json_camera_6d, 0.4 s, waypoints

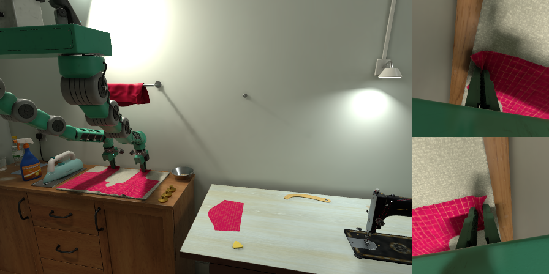R -408 231 1616, 5 91 41, 22 -41 89, 13. L -632 218 1674, 5 91 41, -22 41 -88, 4. Base. Camera 1448, -1 -97 -25
{"right": {"position": [-0.408, 0.231, 1.616], "rotation": [-0.975, -0.046, 0.219, 0.219, -0.411, 0.885], "gripper": 0.013}, "left": {"position": [-0.632, 0.218, 1.674], "rotation": [0.974, 0.048, -0.223, -0.223, 0.410, -0.884], "gripper": 0.004}, "base": [0.000, 0.000, 0.000]}

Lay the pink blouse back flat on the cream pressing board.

{"right": {"position": [-0.408, 0.222, 1.618], "rotation": [-0.974, -0.046, 0.220, 0.219, -0.411, 0.885], "gripper": 0.033}, "left": {"position": [-0.631, 0.208, 1.675], "rotation": [0.975, 0.053, -0.217, -0.220, 0.408, -0.886], "gripper": 0.031}, "base": [0.000, 0.000, 0.000]}
